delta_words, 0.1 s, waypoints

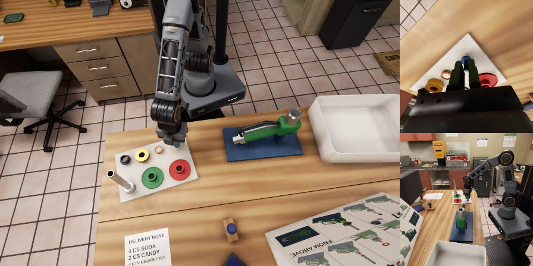R -124 692 354, 0 100 0, 97 -1 -24, 12. Base. Camera 741, -4 87 49, 100 5 0

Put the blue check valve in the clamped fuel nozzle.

R up 1 ccw 1 close 5 B500500500
